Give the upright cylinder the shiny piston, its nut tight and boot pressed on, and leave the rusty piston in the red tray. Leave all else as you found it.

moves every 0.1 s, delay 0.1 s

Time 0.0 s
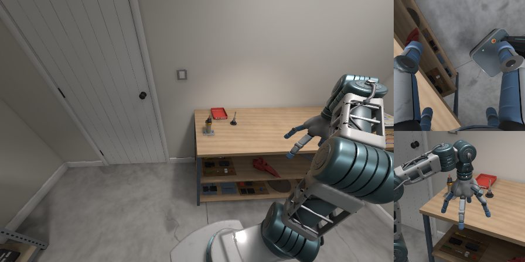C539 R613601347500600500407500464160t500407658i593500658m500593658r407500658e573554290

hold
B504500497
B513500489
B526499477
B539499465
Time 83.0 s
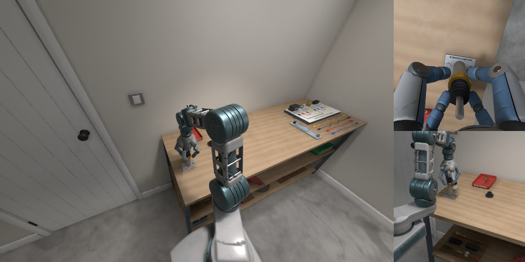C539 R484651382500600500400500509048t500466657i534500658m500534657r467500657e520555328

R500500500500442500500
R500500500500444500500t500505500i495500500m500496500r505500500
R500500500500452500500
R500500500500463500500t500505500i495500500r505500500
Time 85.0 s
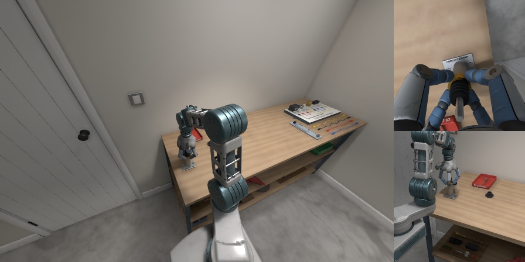C539 R484652382500600500425500567034t500474657i526500657m500527657r474500657e519555327

R500499500500558500500
R500499500500557500500
R500499500500557500500
R500499500500557500500
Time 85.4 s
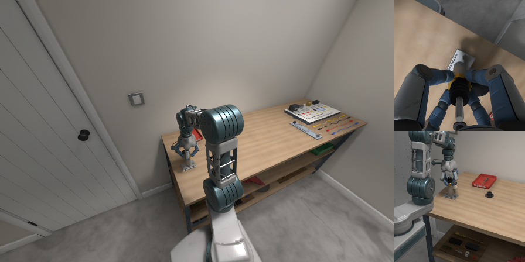C539 R484652382500600500499500600034t500474657i526500657m500527657r474500657e516555326

R499499500500557500500e495500497
R500499500500554500500
R500499500500550500500
R500499500500545499500
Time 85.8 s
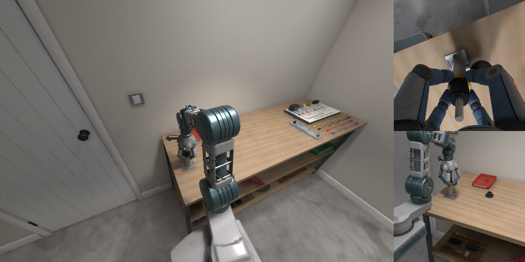C539 R484652382500600500572500570034t500474657i526500657m500527657r474500657e513554324

R500499500500539500500
R500499500500532500500
R500499500500526500500
R500499500500520500500
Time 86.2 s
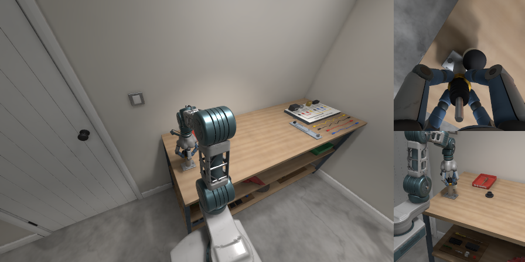C539 R484652382500600500597500524034t500474657i526500657m500527657r474500657e510554323

R500499500500515500500
R500499500500509500500
hold
hold
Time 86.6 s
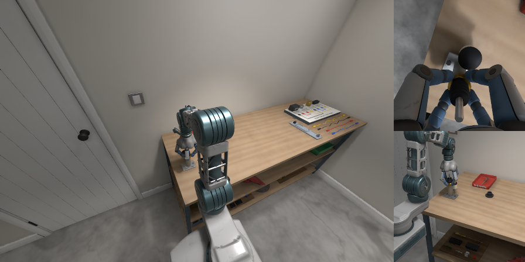C539 R484652382500600500600500506034t500474657i526500657m500527657r474500657e509554323

hold
hold
Rt500527485i458499471m500460473r541499473
R500498500
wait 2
R500498500500505500500
R500498500500508500500
R500498500500510500500
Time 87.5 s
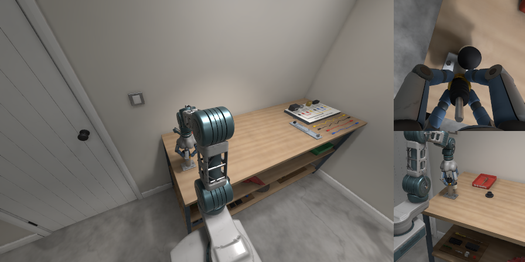C539 R484652382500600500600500503034t500474657i526500657m500527657r474500657e509554323

R500498500500510500500
R500498500500508500500
hold
hold
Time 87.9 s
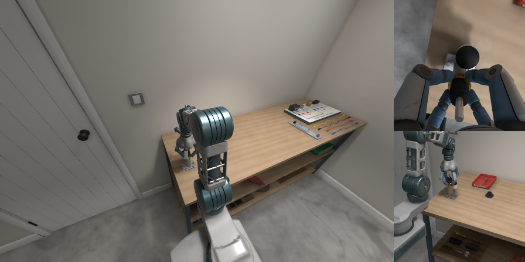C539 R484652382500600500600500496034t500474657i526500657m500527657r473500657e509554323

R500498500500498500500t500521490i467499480m500468481r533499481
R500498500500493500500t500507497i488500495m500488495r512500495
R500498500500495500500t500499500i501500500m500501500r499500500
R500497500t500497500i503500500m500503500r497500500
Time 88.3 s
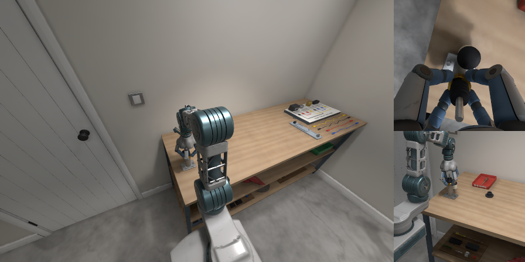C539 R484652382500600500600500503035t500473657i527500658m500528657r473500657e509554323

R500492500t500496500i504500500m500504500r496500500
R501488500
R501488499
R500490499t500504501i494500500m500496500r505500500
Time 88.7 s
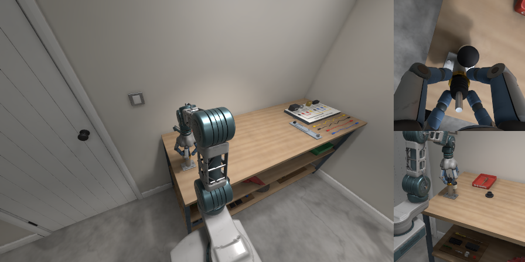C539 R484648382500600500600500503043t500469657i531500658m500532657r469500657e510554322

R500493500t500504500i494500499r505500500
R500496500t500504500i494500500r505500500
Rt500505500i495500500m500496500r505500500
Ri495500500m500496500r505500500
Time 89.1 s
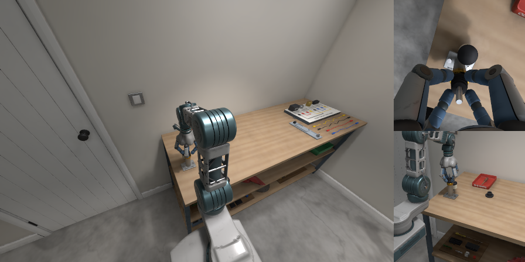C539 R484646382500600500600500503036t500473657i525500657m500528657r473500657e510554320

R500500500t500504500i495500500m500496500r505500500
Rt500505500i498500500m500496500r505500500
Rt500505500i500500499m500496500r502500500
R500500500t500499500m500496501r500500499
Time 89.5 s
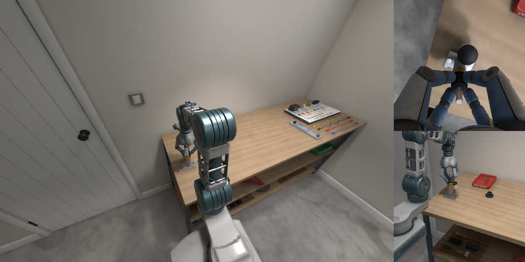C539 R484646382500600500600500503026t500478658i522500658m500523657r477500658e510554320

Rt500502499i497500499m500499500r503500499
R500502500t500511495i483500493m500486493r517500493
R500503500t500520489i471500484m500474484r529500484
R500504500t500525485i464500477m500465477r537500476
R500506500m500466478r536500476
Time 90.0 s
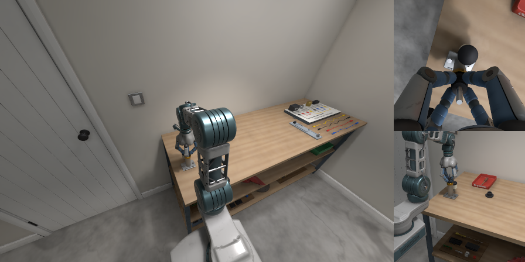C539 R484646382500600500600500503023t500480657i521500657m500521657r479500657e510554321

R500507500t500523487
R500508500m500467478r535500477
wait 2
R500506500
R500504500t500518491i473500484m500474485r528500484
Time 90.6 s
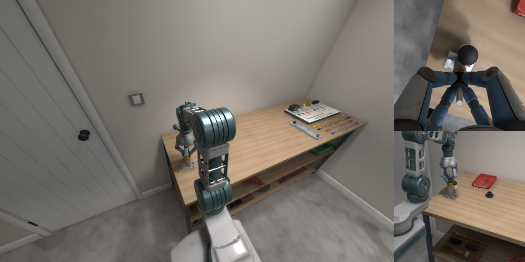C539 R484646383500600500600500503021t500480657i520500657m500521657r480500657e510554321

R500501500t500506498i490500496m500491496r510500496
R500499500t500499500i501500500m500501500r499500500
Rt500497500i503500500m500503500r497500500
Rt500495499i505500499m500505499r495500499
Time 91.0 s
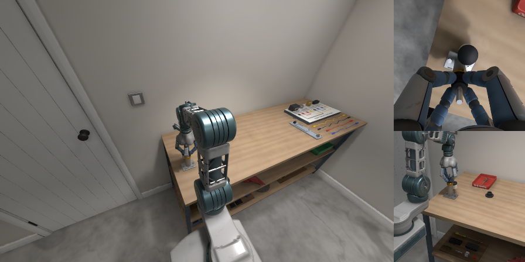C539 R484646382500600500600500503025t500478657i522500657m500523657r478500658e510554320

Rt500489500i511500500m500511500r489500500
Rm500509500r490500500
Rt500494501i507500501m500506501r494500501
Ri502500500r498500500
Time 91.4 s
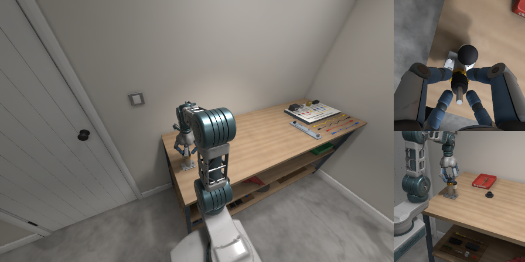C539 R484646382500600500600500503045t500468657i532500657m500532657r468500657e510554320

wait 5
R500495500t500488500i512500500m500511500r488500500
R500487500t500485500i515500500m500514500r485500500
R500475500
R501465500
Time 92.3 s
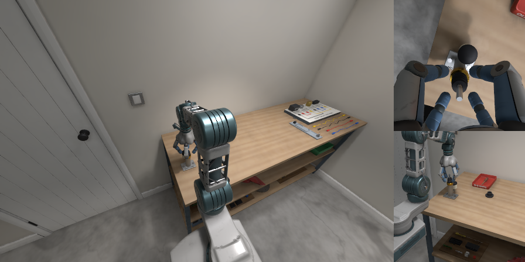C539 R484643382500600500600500503063t500458658i540500657m500540658r460500658e510554319

R500460500
R500461500
R500470500
R500482500
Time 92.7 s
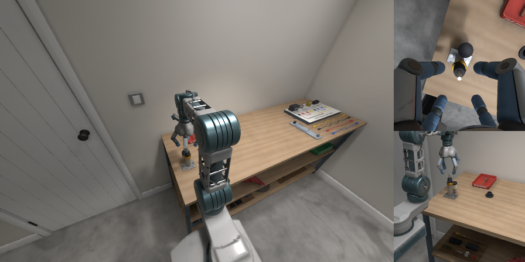C539 R484628382500600500600500503075t500453658i547500657m500547658r453500658e511553316

R500492500
hold
hold
hold
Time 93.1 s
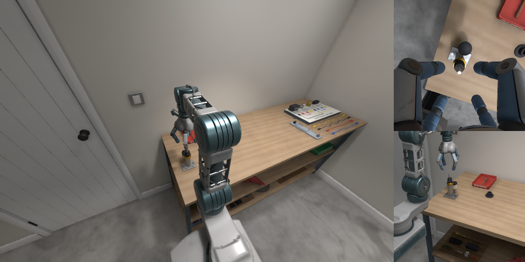C539 R484623382500600500600500503075t500453658i547500657m500547658r453500658e512553316

hold
hold
hold
hold
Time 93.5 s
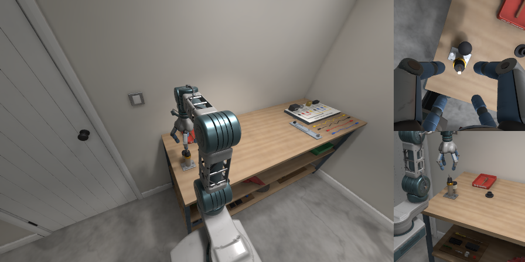C539 R484623382500600500600500503075t500453658i547500657m500547658r453500658e511553316

hold
hold
hold
hold
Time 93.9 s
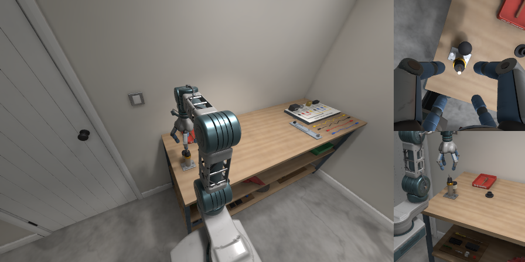C539 R484623382500600500600500503075t500453658i547500657m500547658r453500658e511553316

done
